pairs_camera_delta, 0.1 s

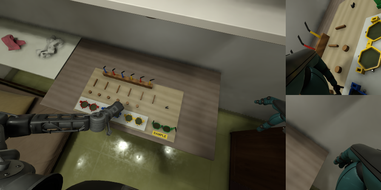R 477 82 484, 0 36 93, 30 -89 35, 96, tips 15 -12 123, 21 106 124, 4 106 125, -13 107 122. L -164 93 773, -21 9 97, -77 60 -22, 10, tips 15 -28 124, 16 -61 126, 6 -44 69, -10 -42 61. Base. Head 17 69. Camera 822, 0 -36 -93

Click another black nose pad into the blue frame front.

R: position x=+0 y=+0 z=+0 rotation rx=+0.0 ry=+0.1 rz=+0.0 thumb thumb_x=+0 thumb_y=+0 thumb_z=+0 | L: position x=-45 y=+9 z=+0 rotation rx=-0.5 ry=-0.2 rz=-0.3 grip=-10 thumb thumb_x=+1 thumb_y=-5 thumb_z=-1 index index_x=+1 index_y=+5 index_z=-1 middle middle_x=+0 middle_y=+0 middle_z=+0 ring ring_x=+0 ring_y=+0 ring_z=+0
